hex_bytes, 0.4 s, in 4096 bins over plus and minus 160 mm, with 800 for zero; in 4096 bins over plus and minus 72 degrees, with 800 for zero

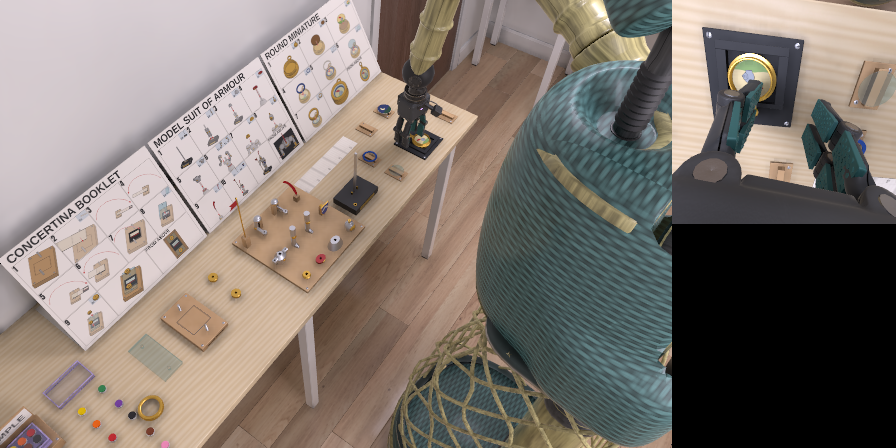R 217 1264 1283, -1 100 0, -72 0 -69, 56. Camera 1324, 0 80 60, 100 0 0

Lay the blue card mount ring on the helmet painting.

683BE280E7FF7FE73B7FE
